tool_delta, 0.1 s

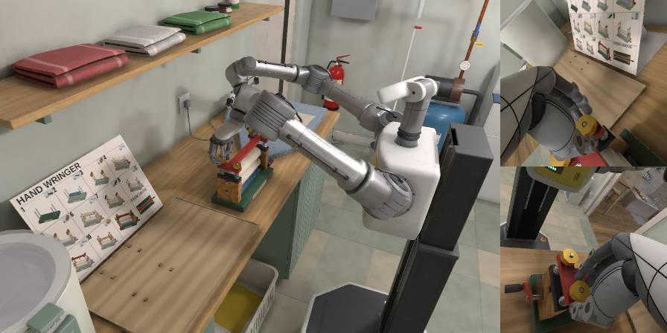R 24 687 1339, 0 100 0, 45 0 -90, 31, tips 15 27 134, 26 74 135, 7 74 135, -11 44 71. L -81 687 1113, 0 100 0, 69 0 72, 30, tips 15 -27 134, 26 -74 135, 7 -73 136, -11 -44 71. Base. Camera 1747, 1 54 84, 100 -3 0

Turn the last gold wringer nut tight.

R500501500500500501486t502509500i500491500m500491500r500500500 L500500500500500500485t502491500i500509500m500507500r500500500 B500500500
